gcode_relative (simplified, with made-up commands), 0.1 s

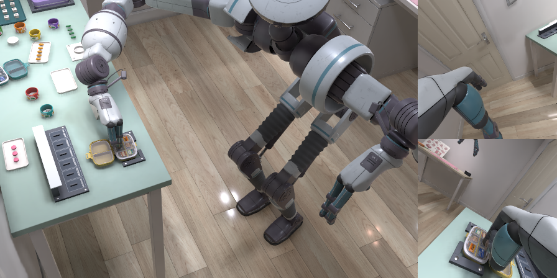R 680 -175 834, 9 30 -95, 28 91 31, 0, tips 29 55 100, 26 60 154, 8 54 93. L 420 511 1088, 0 0 -100, -100 0 0, 119, tips 21 14 152, 30 -130 154, 6 -130 154. Base. Camera 1146 822 2066, -44 -50 -74, -79 62 4

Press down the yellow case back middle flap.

T1 G91 G1 X-2.4 Y-7.4 Z1.8
